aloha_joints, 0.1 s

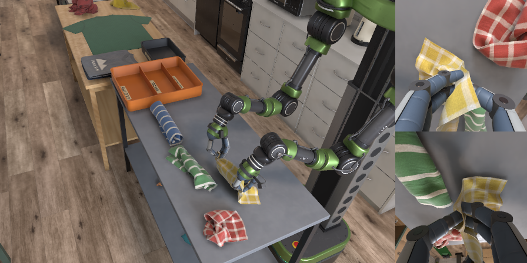R joints -8 16 99 8 -72 -162, 621 -83 111, 2 33 -94, -100 4 -1, 0, tips 0 -3 141, 12 4 144, -12 6 144. L joints -11 16 101 -5 -75 -162, 617 106 112, 3 -13 -99, 100 8 2, 0, tips 0 2 140, 12 -5 144, -12 -5 145. Torso joints 658. Base. Camera 1146 742 1083, -34 -67 -65, -91 41 5
[-0.196, 0.286, 1.758, -0.079, -1.316, -2.831, 0.00, 0.000, 0.002, 0.140, 0.012, -0.005, 0.144, -0.012, -0.005, 0.145, -0.144, 0.282, 1.733, 0.141, -1.251, -2.830, 0.00, 0.000, -0.003, 0.141, 0.012, 0.004, 0.144, -0.012, 0.006, 0.144, 0.658, 0.000, 0.000, 0.000]

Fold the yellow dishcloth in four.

[-0.208, 0.190, 1.852, -0.121, -1.209, -2.802, 0.00, 0.000, -0.017, 0.129, 0.012, 0.012, 0.135, -0.012, 0.014, 0.134, -0.189, 0.179, 1.841, 0.043, -1.151, -2.787, 0.00, 0.000, 0.016, 0.129, 0.012, -0.012, 0.135, -0.012, -0.012, 0.135, 0.658, 0.000, 0.000, 0.000]
